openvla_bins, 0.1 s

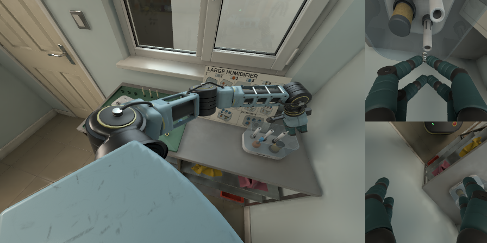R 422 175 203, 0 61 79, -59 -64 50, 112, tips 19 -66 131, 19 66 131, -19 66 131, -19 -66 131. L 494 35 544, 56 56 62, 10 -78 62, 3, tips 19 7 132, 19 -13 132, -19 -4 131, -19 8 131. Base. Head 54 52. Camera 604, 0 -61 -79

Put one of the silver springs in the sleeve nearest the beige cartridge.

128 128 128 128 128 128 255 128 128 128 128 128 128 128 128 128 128 128 128 128 127 128 128 128 128 0 128 128 128 128 128 128 128 128 128 128 128 128 128 128 128 128 128
